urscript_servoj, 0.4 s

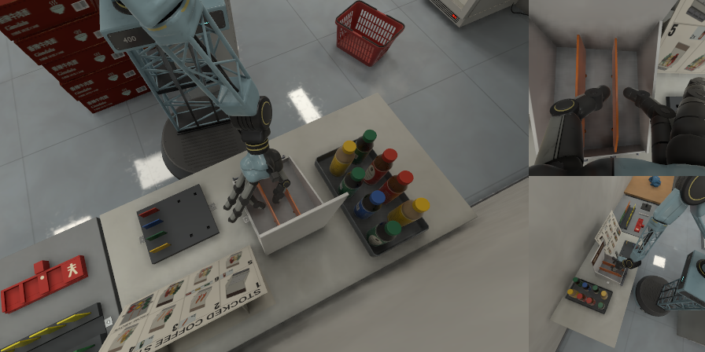R joints -6 50 23 124 48 -38 46, 677 220 123, 57 -2 -82, 14 -98 11, 22, tips 0 -24 175, 30 120 161, 0 21 178, -30 120 161. Torso joints 613. Base. Camera 913 184 902, -38 5 -93, 24 97 -4
servoj([-0.1042, 0.8794, 0.3976, 2.1571, 0.8311, -0.6596, 0.8028])
rq_move(219)
set_thumb([0.000, -0.024, 0.175])
set_index([0.030, 0.120, 0.161])
set_middle([0.000, 0.021, 0.178])
set_ring([-0.030, 0.120, 0.161])
set_torso([0.613])
set_base([0.000, 0.000, 0.0000])

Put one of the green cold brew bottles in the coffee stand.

servoj([-0.1052, 0.8768, 0.3964, 2.1588, 0.8317, -0.6581, 0.8035])
rq_move(218)
set_index([0.030, 0.122, 0.159])
set_middle([0.000, 0.022, 0.178])
set_ring([-0.030, 0.122, 0.159])
set_torso([0.656])
